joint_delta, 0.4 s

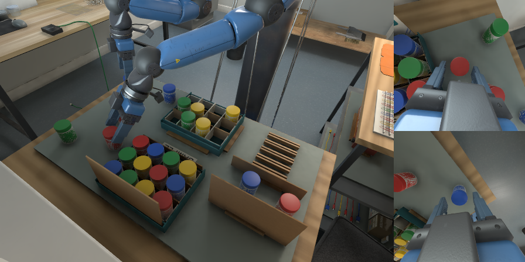R joints 17 -1 109 -1 -104 12, 426 -328 104, 8 -5 -100, -50 -87 0, 63. L joints -35 37 41 -4 -43 7, 643 -169 74, 50 -29 -82, -50 -86 0, 63. Torso joints 759. Base. Camera 899 249 546, -59 -34 -73, -53 85 4

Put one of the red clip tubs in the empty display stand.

L500497506500497500477 B500500500
